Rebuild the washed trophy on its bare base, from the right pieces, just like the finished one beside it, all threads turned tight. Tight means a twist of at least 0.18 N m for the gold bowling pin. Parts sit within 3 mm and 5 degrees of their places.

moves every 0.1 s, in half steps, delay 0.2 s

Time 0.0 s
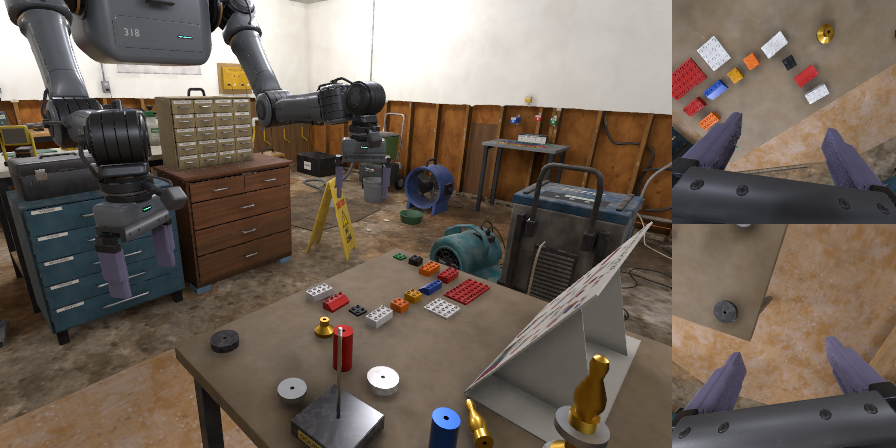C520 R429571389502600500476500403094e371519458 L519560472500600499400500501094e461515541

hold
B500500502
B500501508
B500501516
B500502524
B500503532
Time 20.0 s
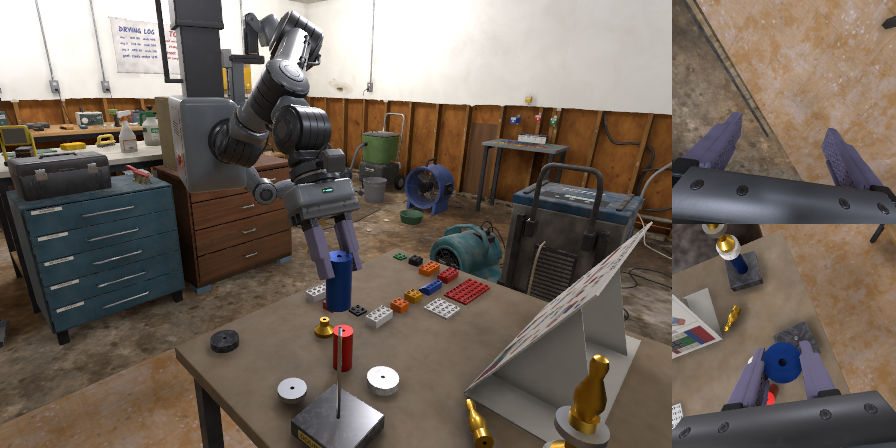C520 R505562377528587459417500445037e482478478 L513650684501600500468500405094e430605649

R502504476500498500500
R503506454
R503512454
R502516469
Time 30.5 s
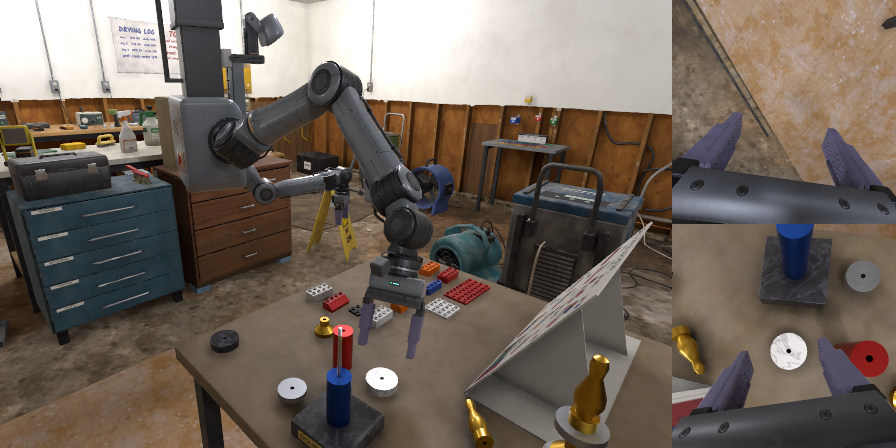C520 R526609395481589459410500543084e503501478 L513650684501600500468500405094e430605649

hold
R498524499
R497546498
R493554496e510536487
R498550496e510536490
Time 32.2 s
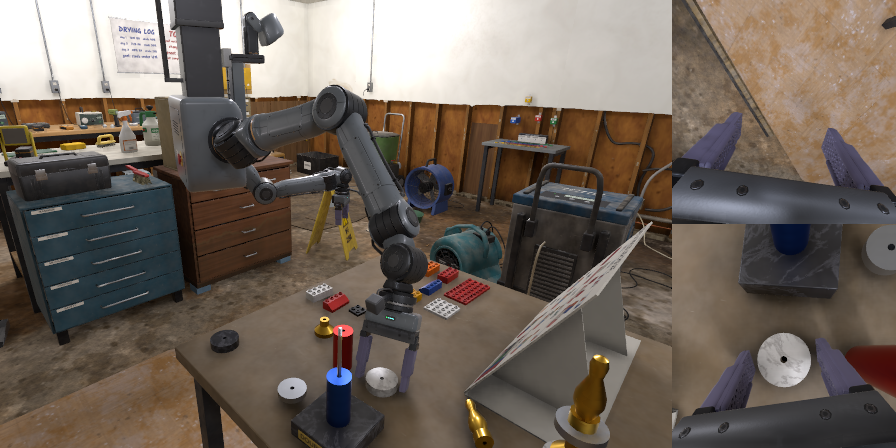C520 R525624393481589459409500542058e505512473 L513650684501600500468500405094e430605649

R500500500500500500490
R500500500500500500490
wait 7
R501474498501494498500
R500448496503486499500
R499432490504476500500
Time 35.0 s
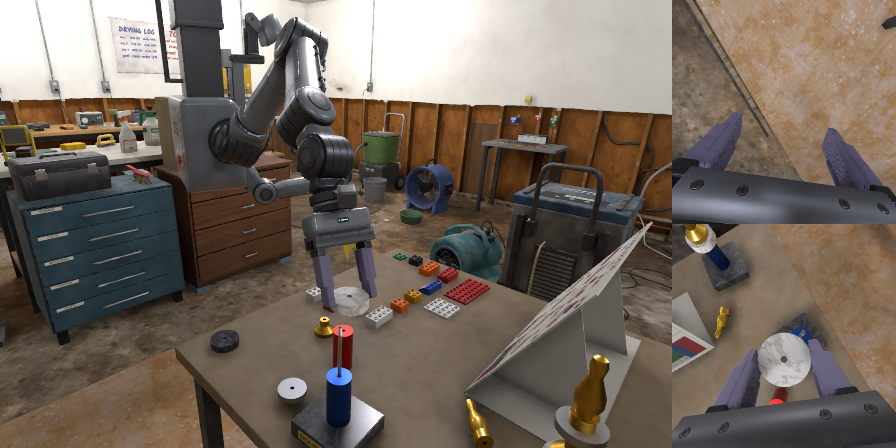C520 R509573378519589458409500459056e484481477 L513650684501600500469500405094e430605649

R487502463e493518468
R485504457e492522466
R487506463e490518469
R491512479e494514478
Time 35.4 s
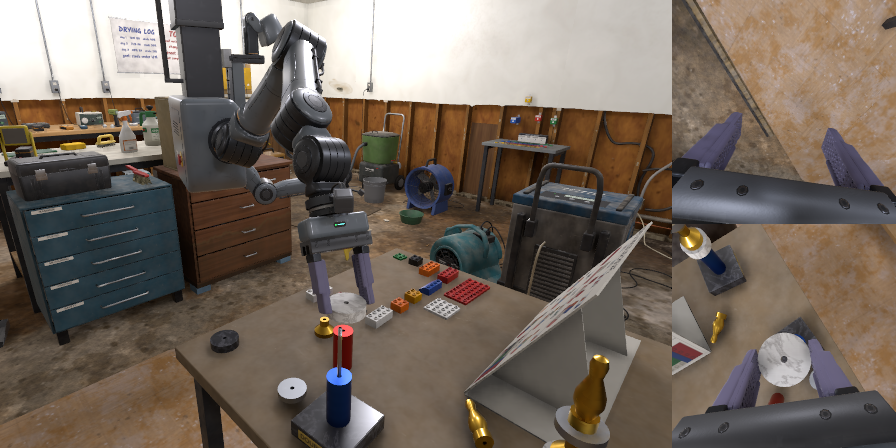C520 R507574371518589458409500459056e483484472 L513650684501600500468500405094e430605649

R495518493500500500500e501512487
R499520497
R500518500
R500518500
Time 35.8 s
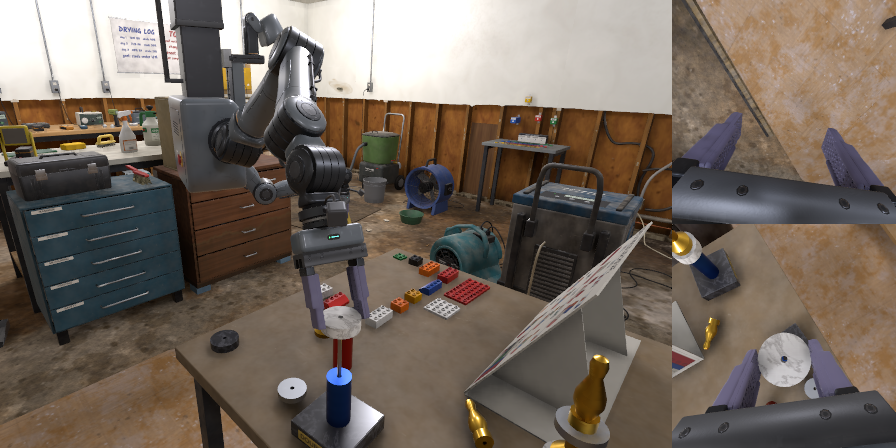C520 R506577368518589458409500459056e482486468 L513650684501600500468500405094e430605649

R500516500
hold
R500502500
hold
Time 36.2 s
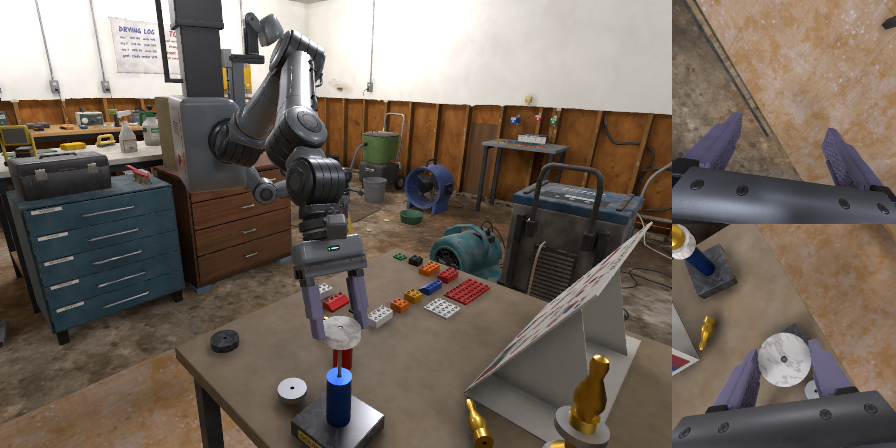C520 R506581368518589458409500459056e483488467 L513650684501600500468500405094e430605649

hold
R500514500
R500528500
R500536500
R500534500
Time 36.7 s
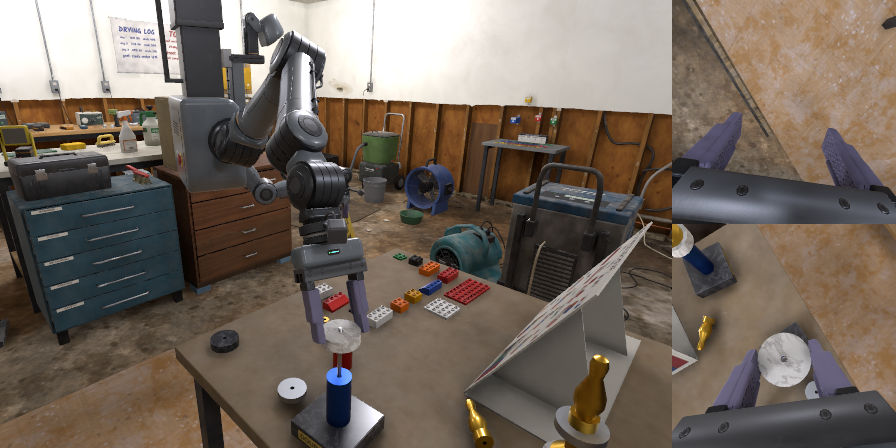C520 R506585368518589458409500459056e483489466 L513650684501600500468500405094e430605649

R500534500
R500536500
R500534500
R500532500
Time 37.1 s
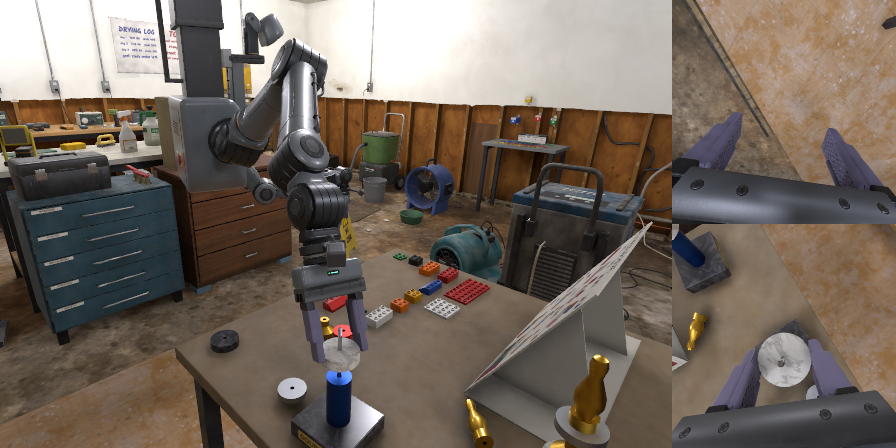C520 R506592368518589458409500459056e484493464 L513650684501600500468500405094e430605649

R500524500
R500516500500500500522
R500508500
hold
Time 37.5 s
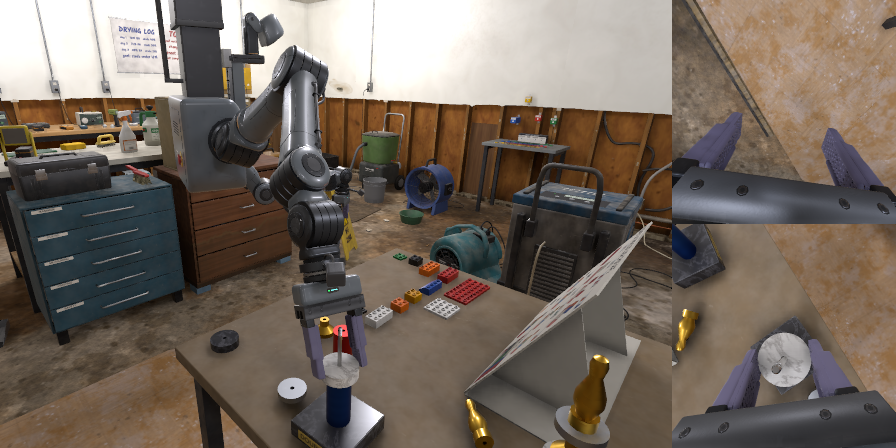C520 R506597368518589458409500459056e485495462 L513650684501600500468500405094e430605649

hold
hold
hold
hold
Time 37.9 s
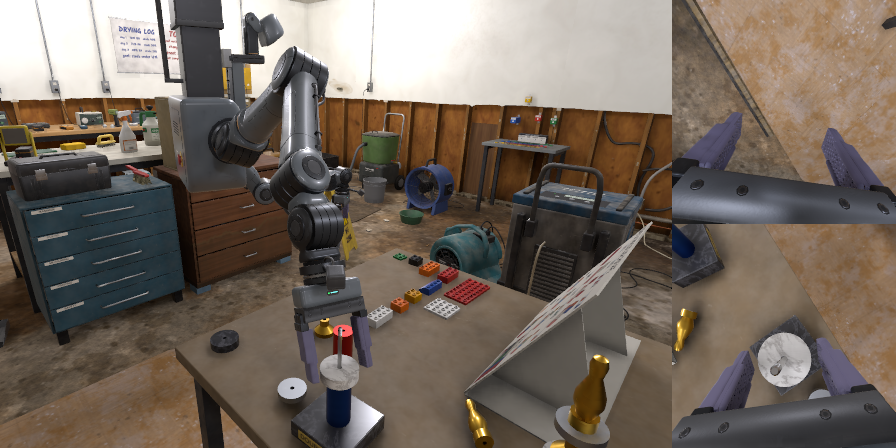C520 R506598368518589458409500459078e485495462 L513650684501600500468500405094e430605649

hold
R498482512500502500500
R494468531502504501468e507468532
R488476562503508499500e515458550
R483494591503512499500
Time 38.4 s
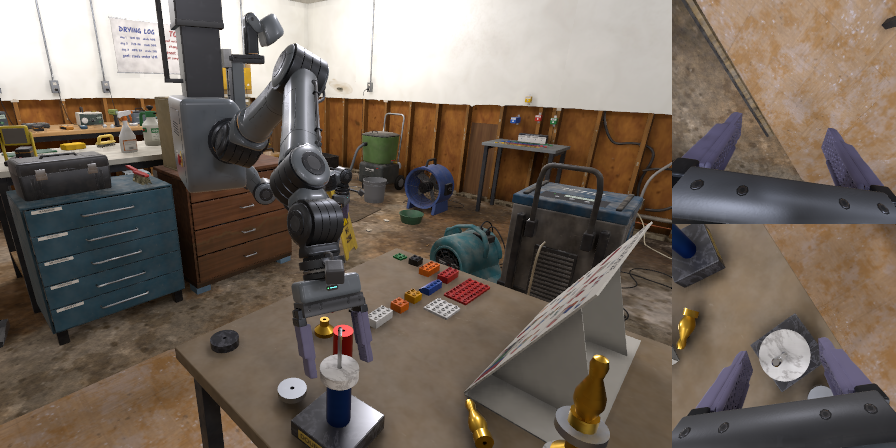C520 R505593373517589458408500461078e485492465 L513650684501600500468500405094e430605649

R482504605503514502500
R484510601503514502500
R488508569
R495504534502504501500
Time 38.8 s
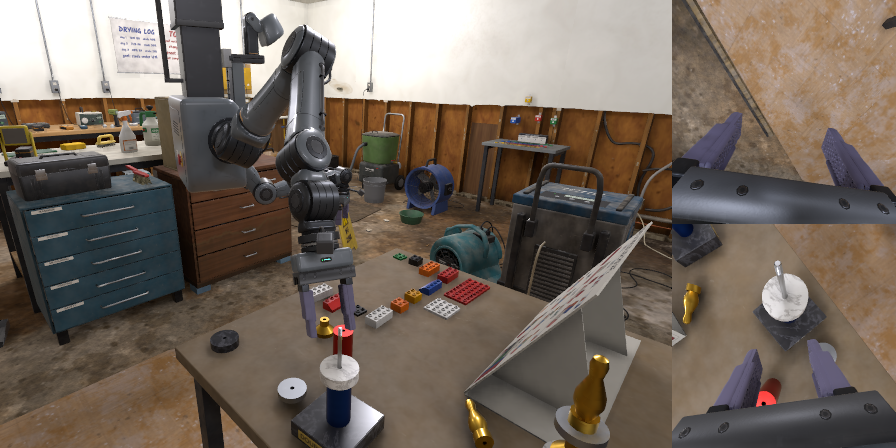C520 R501594394514590458405500470046e489482479 L513650684501600500469500405094e430605649

R497502517
R498502515502502501500e506500510
R500502516502502501500e507500511
R499502518502502501500
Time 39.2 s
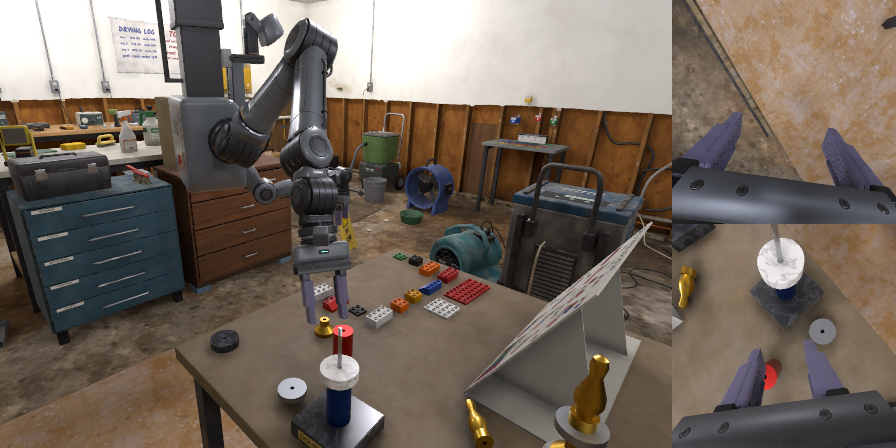C520 R500595398512590459404500472046e489480483 L513650684501600500468500405094e430605649

R497502517
R498504515500502500500e490490501
R498504515500504500500e483486497
R497504514e461478484
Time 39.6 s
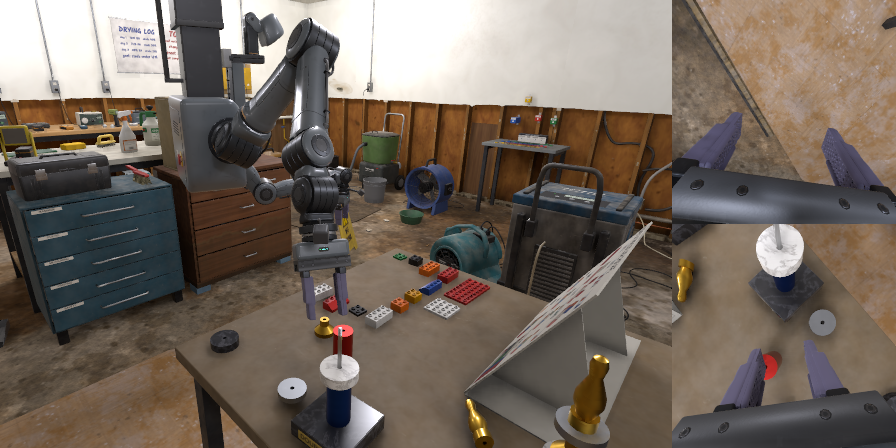C520 R500595402512590459404500473046e489479485 L513650684501600500468500405094e430605649

R499504511501502498500e413466455
R498502515e376466432
R496504532502504501500e380478436
R495512566502510501500e418490462
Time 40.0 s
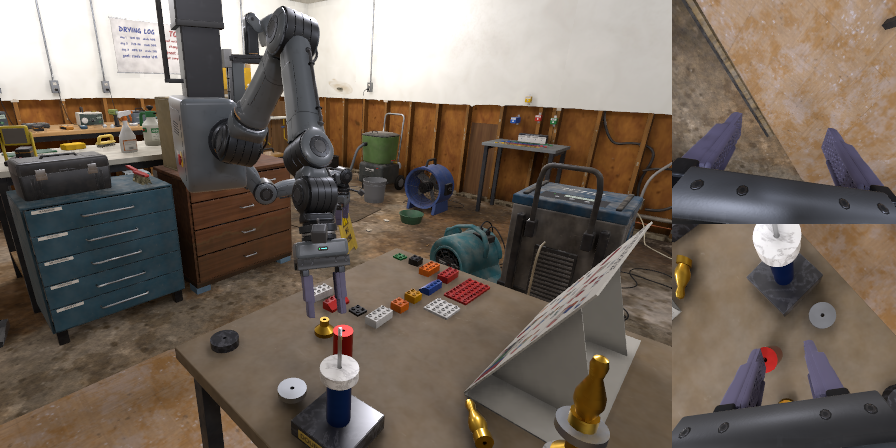C520 R500596405512591459403501475046e472473476 L513650684501600500468500405094e430605649

R494520596502514501500e445498476
R495524605502514504500e457508471
R496528597503514502500e470522460
R497528574502512501500e486530460
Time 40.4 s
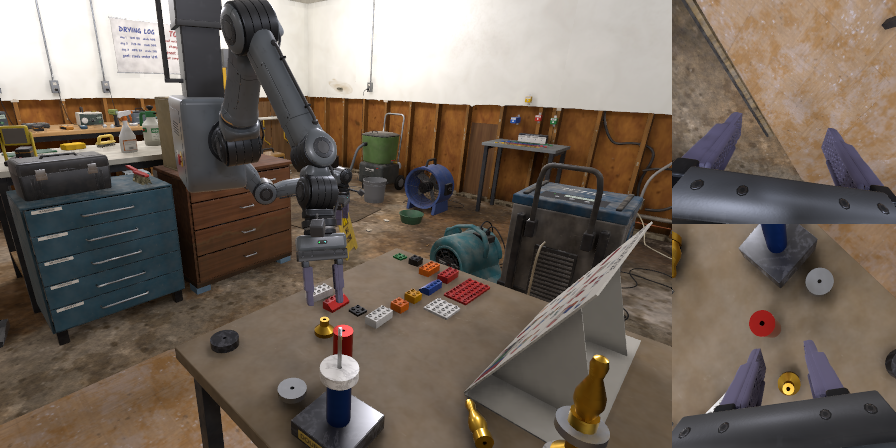C520 R499600423507591460401500483046e457472468 L513650684501600500469500405094e430605649

R498524547500510500500e500528468
R501514523e503516483
Re501506494
hold
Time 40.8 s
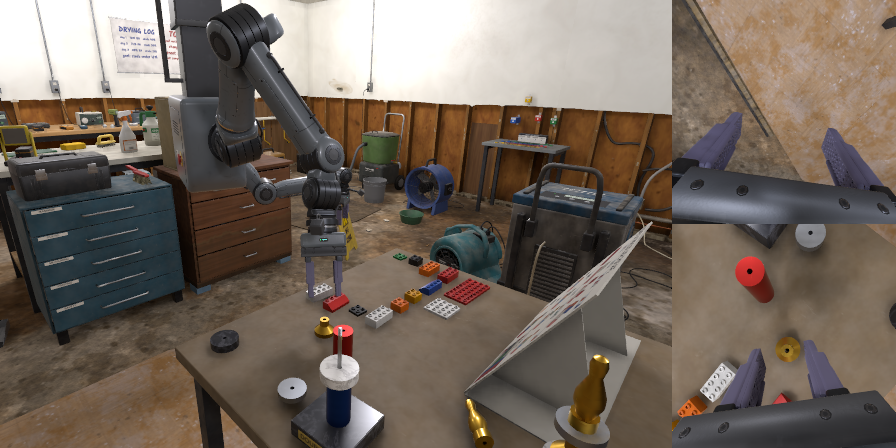C520 R498604435505592460400501490046e455477462 L513650684501600500468500405094e430605649

hold
R499524497
R499546495
R499554495
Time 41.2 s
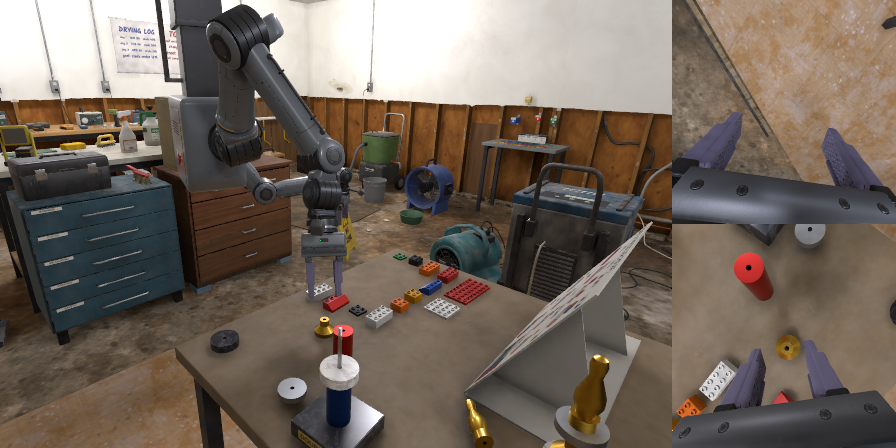C520 R498606435504592460400501490046e456479461 L513650684501600500468500405094e430605649

R501550494
R500546496
R501538498
R501522498
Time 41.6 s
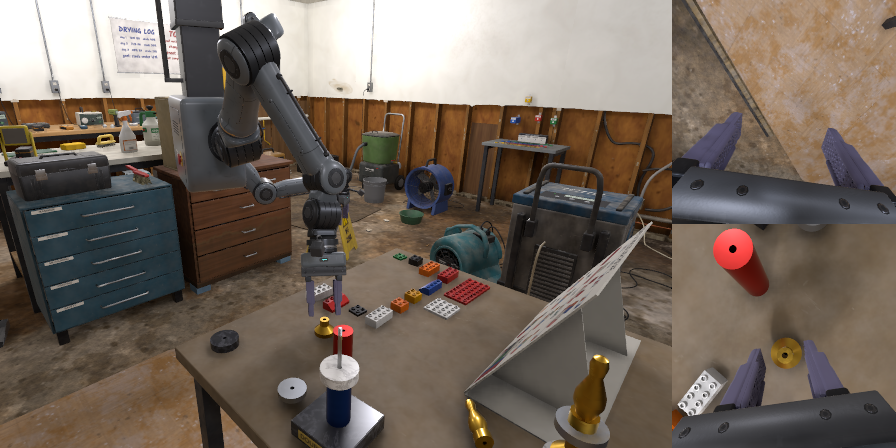C520 R498618434504592460400500490046e462487456 L513650684501600500468500405094e430605649

hold
hold
R500500500500500500460
R500500500500500500460
R500500500500500500460
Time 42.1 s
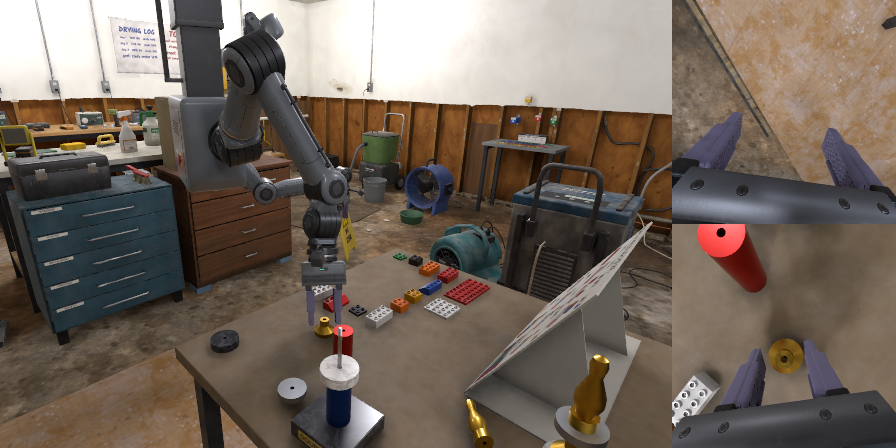C520 R498620433504592460400500490046e464489454 L513650684501600500468500405094e430605649

hold
hold
R500500500500500500466
hold
hold
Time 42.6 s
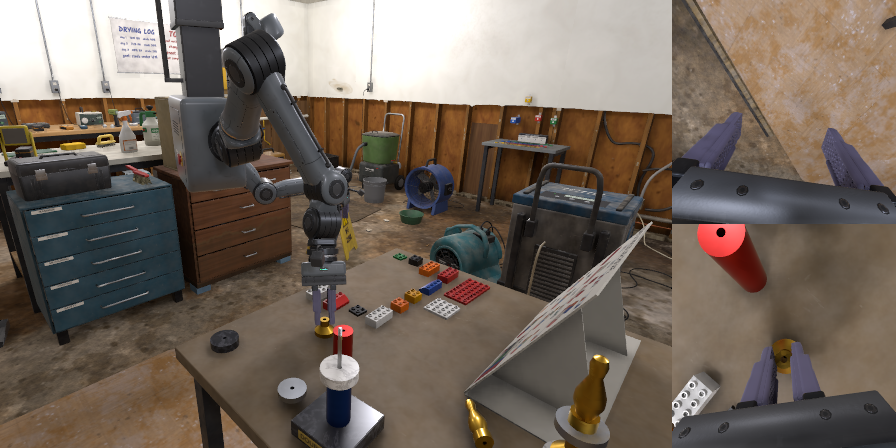C520 R498620433504592460400501490019e464489454 L513650684501600500468500405094e430605649

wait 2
R499476495
R500452484
R500434463502496501500
R502426444502494501500
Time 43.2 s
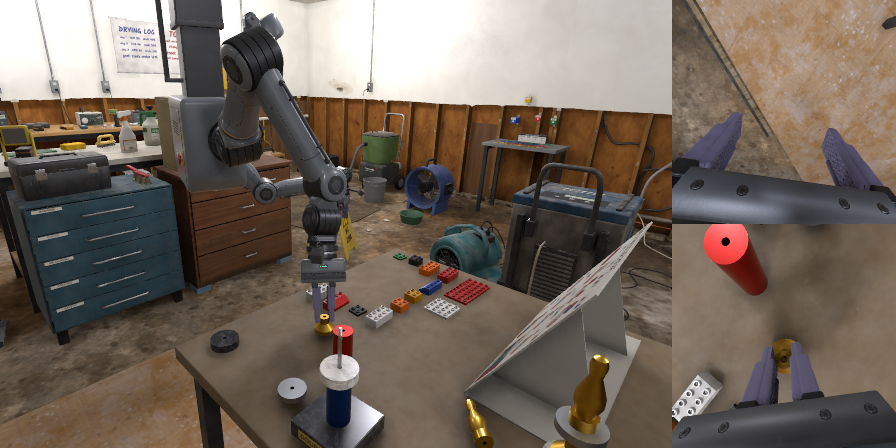C520 R498615432504592460400501490019e461485456 L513650684501600500468500405094e430605649

R504424433500494500500
R505426431500494500500
R504428429500496500500
R508430426498496499500
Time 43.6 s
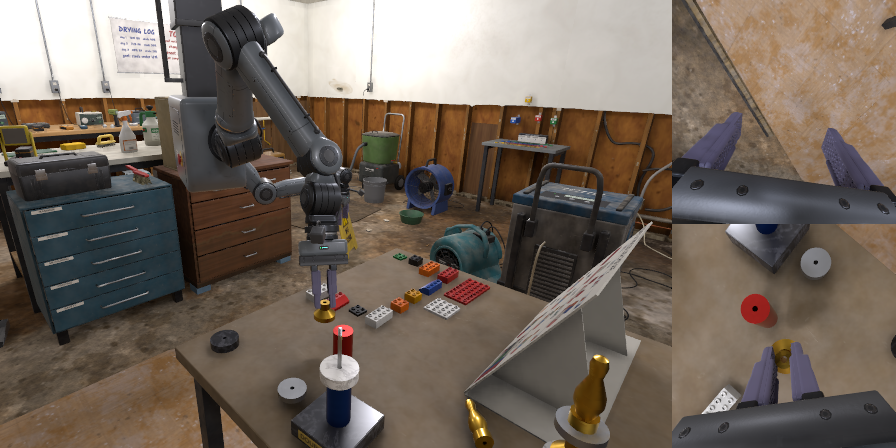C520 R499597416506592461401500485019e451476462 L513650684501600500468500405094e430605649

R510434423498494499500
R512436422500494500500
R513438420500494500500
R514440418498494499500
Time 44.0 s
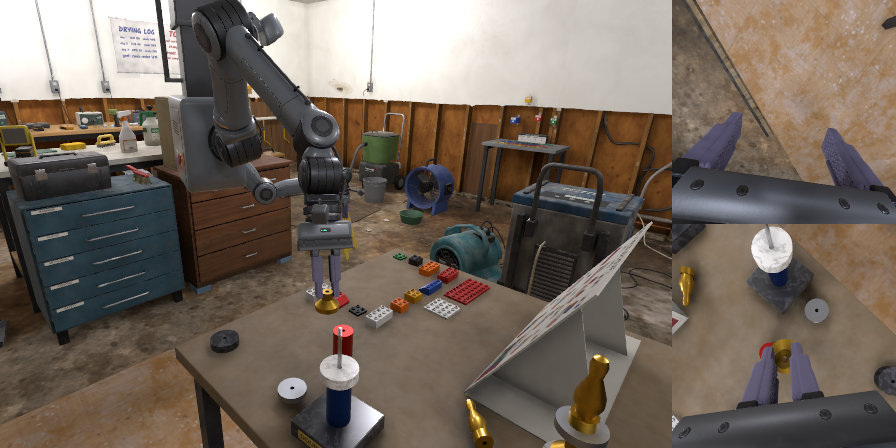C520 R501584402508592461402500482019e447473464 L513650684501600500468500405094e430605649

R517444418498494499500
R516452419500494500500
R515464433
R512476451498496499500
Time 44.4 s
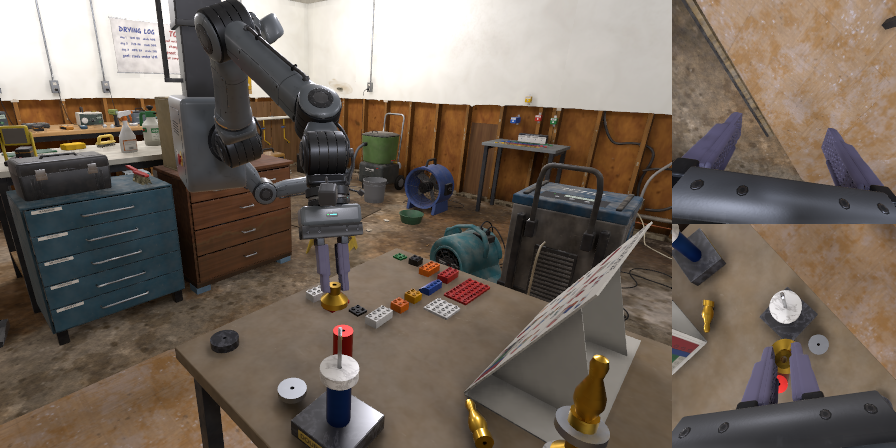C520 R504572384510592462403501477019e450476462 L513650684501600500468500405094e430605649

R506490473
hold
R500500500
hold
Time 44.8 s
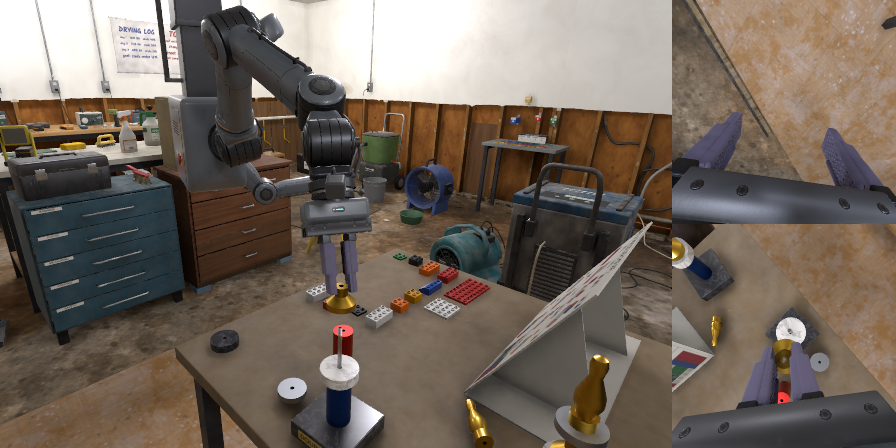C520 R506569377511592462403501475019e452478461 L513650684501600500468500405094e430605649

R500500496
R499502477
R499506458
R498512460
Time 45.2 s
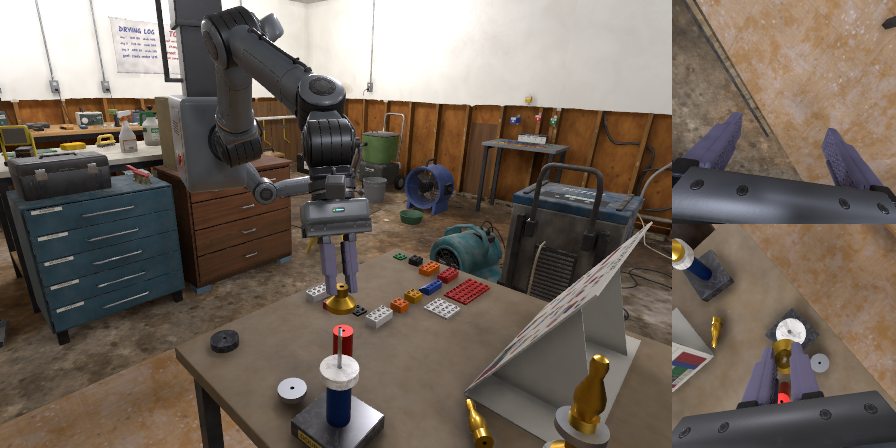C520 R506569375511592461403501475019e453479460 L513650684501600500468500405094e430605649

R499516474
R500520488
R500522496
R500522500
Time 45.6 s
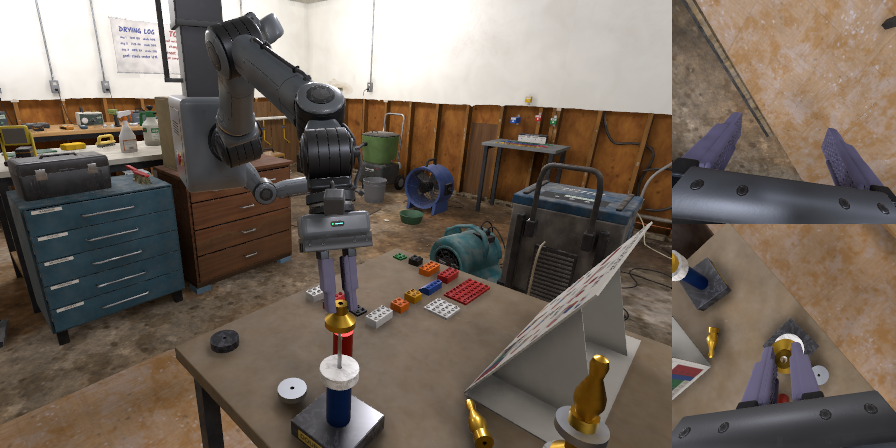C520 R505572368511592462403501475019e455483456 L513650684501600500468500405094e430605649

R500518500
R500510500
R500504500
hold
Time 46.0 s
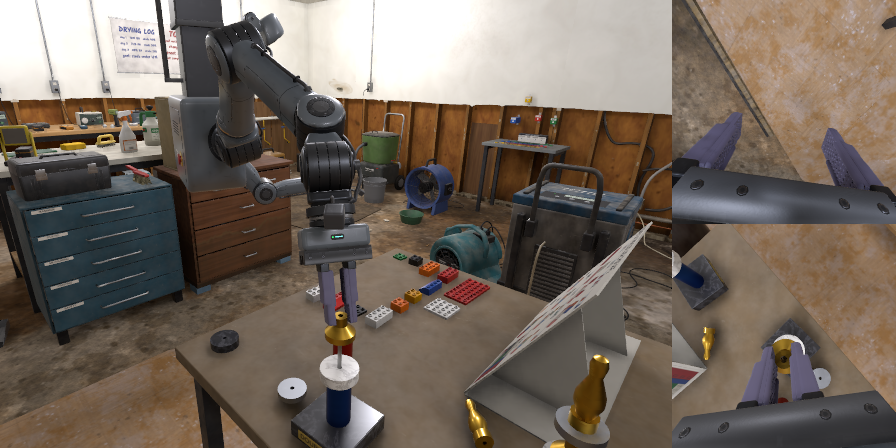C520 R505576368511592461403501475019e455485455 L513650684501600500468500405094e430605649

hold
R500510500
R500522500
R500528500
R500526500
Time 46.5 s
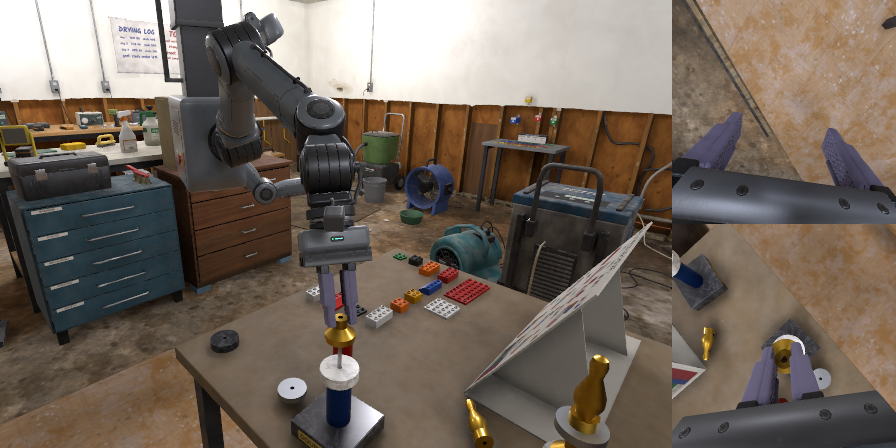C520 R505578368511592461403501475019e456486454 L513650684501600500468500405094e430605649

R500526500
R500526500
R499526502
R499524502
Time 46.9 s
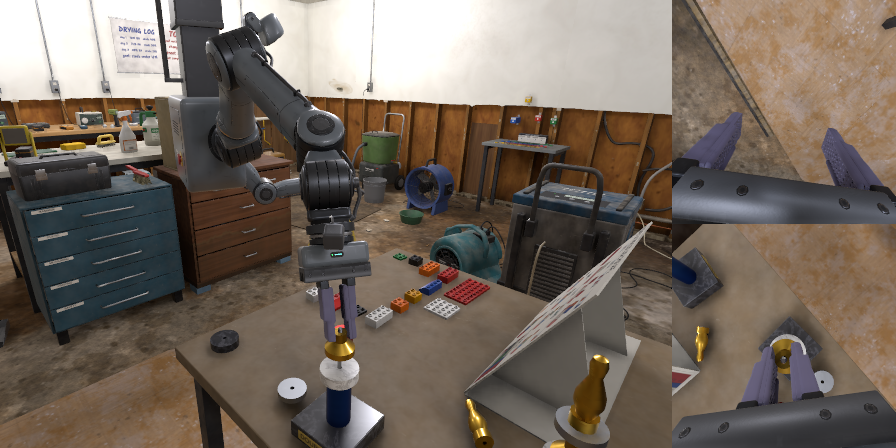C520 R505584368511592461403501475019e456488452 L513650684501600500468500405094e430605649

R500520500
R500516500500500500521
R500510500
hold
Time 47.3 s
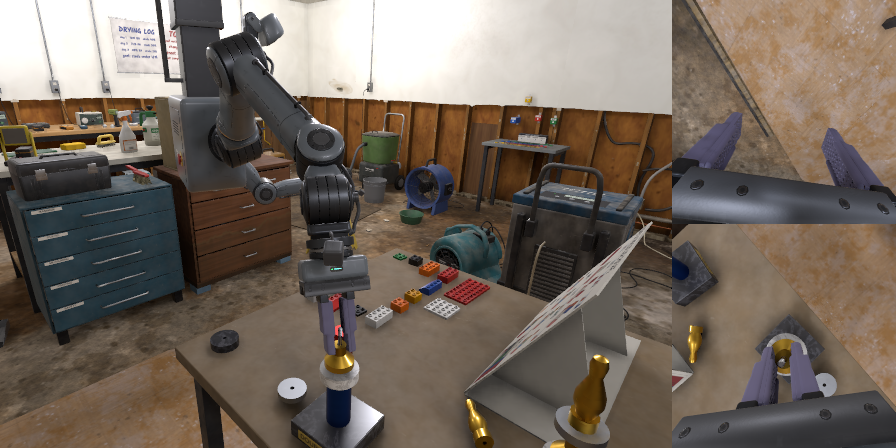C520 R505589368511592461403501475019e457490451 L513650684501600500468500405094e430605649

hold
hold
hold
hold
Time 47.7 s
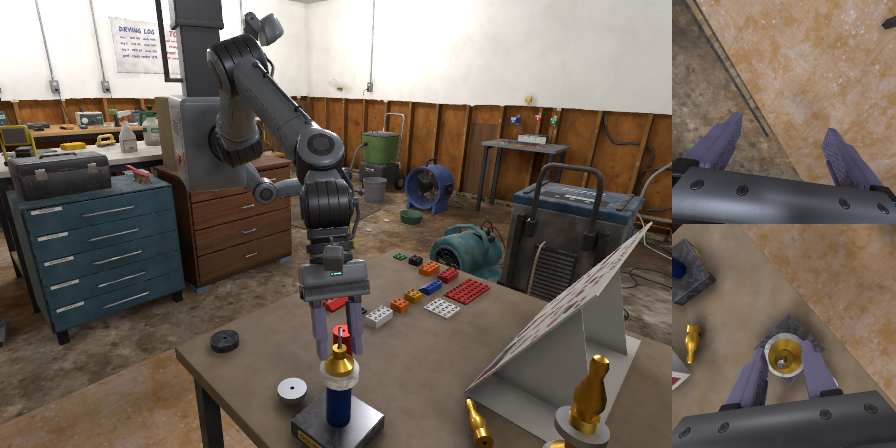C520 R505590368511592461403501475040e457491451 L513650684501600500468500405094e430605649

hold
R497480505
R490468513499498502536
R472488533497496501500
R454522552498494499500
R445548556498492499500
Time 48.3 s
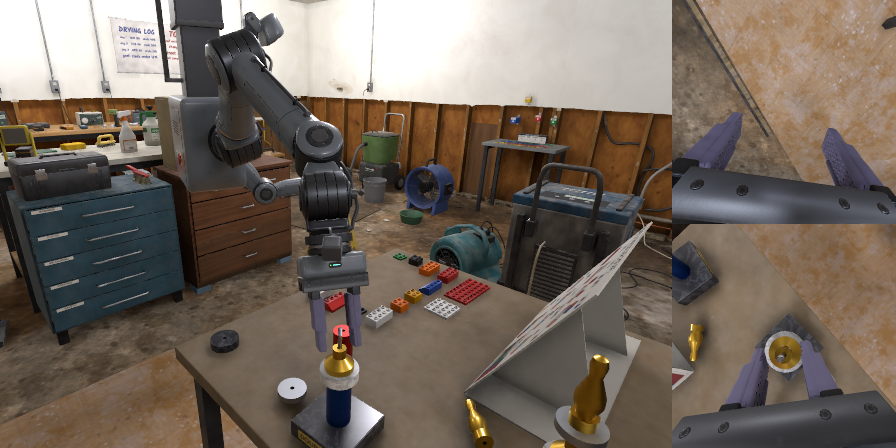C520 R504586370511591461403500474040e453486453 L513650684501600500469500405094e430605649

R445560549497492501500
R448566542496494500500
R452568535498494499500
R465558526498496499500
